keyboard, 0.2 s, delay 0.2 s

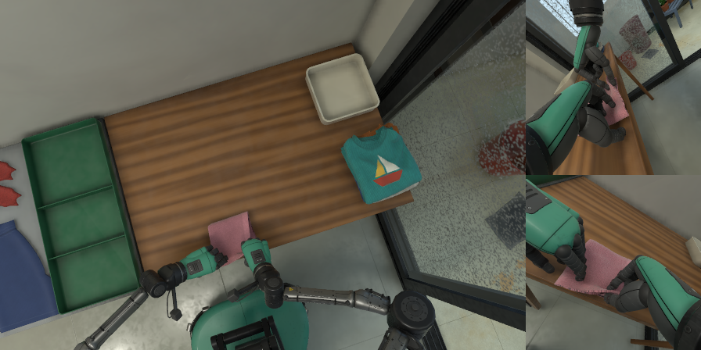R -52 1130 -54, -21 98 -2, -26 -4 96, 0, tips 16 36 125, 17 54 126, 6 45 65, -10 42 58, -22 41 52. L -144 1141 -82, 24 96 15, -91 28 -32, 26, tips 15 -18 124, 15 -76 126, 6 -43 74, -9 -40 66, -21 -39 60. Base. Camera 1164, 0 99 17, 100 0 0

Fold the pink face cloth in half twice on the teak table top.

L> d2 w1 i1 l1 x9 index 1 2 0
